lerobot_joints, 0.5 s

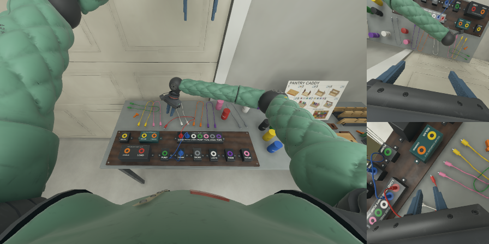R joints 65 22 -86 93 88 -77 109, 689 95 148, -29 26 -92, 67 74 0, 27. L joints 102 16 -82 79 -81 103 -115, 841 -69 634, 0 0 -100, 0 100 0, 110. Torso joints 868. Base. Head 0 54. Camera 142 -1 816, 58 0 -82, 0 -100 0
{"right_j1.pos": 64.9, "right_j2.pos": 22.4, "right_j3.pos": -85.8, "right_j4.pos": 92.6, "right_j5.pos": 87.5, "right_j6.pos": -77.3, "right_j7.pos": 109.3, "right_grip.pos": 25, "left_j1.pos": 101.9, "left_j2.pos": 16.0, "left_j3.pos": -81.8, "left_j4.pos": 79.5, "left_j5.pos": -81.1, "left_j6.pos": 103.0, "left_j7.pos": -114.7, "left_grip.pos": 100, "t1.pos": 868.1, "forward.pos": 0.0, "left.pos": 0.0, "turn_left.pos": 0.0, "pan.pos": 0.1, "tilt.pos": 54.1}

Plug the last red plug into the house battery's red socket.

{"right_j1.pos": 57.8, "right_j2.pos": 17.6, "right_j3.pos": -80.4, "right_j4.pos": 74.9, "right_j5.pos": 101.7, "right_j6.pos": -80.4, "right_j7.pos": 87.5, "right_grip.pos": 25, "left_j1.pos": 101.9, "left_j2.pos": 16.0, "left_j3.pos": -81.8, "left_j4.pos": 79.6, "left_j5.pos": -81.1, "left_j6.pos": 103.0, "left_j7.pos": -114.7, "left_grip.pos": 100, "t1.pos": 868.1, "forward.pos": -0.1, "left.pos": 0.0, "turn_left.pos": 0.0, "pan.pos": 0.0, "tilt.pos": 54.0}
